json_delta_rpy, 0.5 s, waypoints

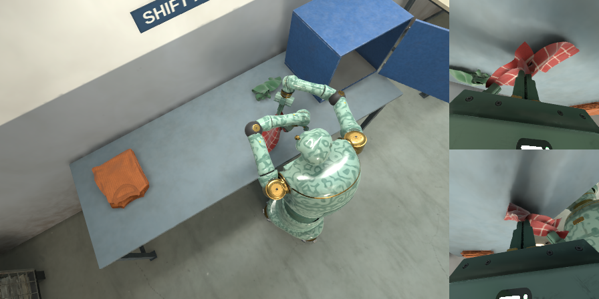R 521 -85 166, -25 45 -86, -83 -55 -4, 2. L 427 -54 166, 41 20 -89, -36 93 4, 2. Base. Camera -107 479 1547, 39 -9 -92, -47 -87 -11

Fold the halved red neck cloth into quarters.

{"right": {"position": {"x": -5.2, "y": 22.0, "z": 60.5}, "rotation": {"roll": 2.2, "pitch": -0.7, "yaw": -11.1}, "grip": 0.00}, "left": {"position": {"x": 4.2, "y": 42.3, "z": 60.1}, "rotation": {"roll": 2.1, "pitch": -1.2, "yaw": -11.0}, "grip": 0.00}, "base": {"forward": 0.0, "left": 0.1, "turn_left": 0.0}}
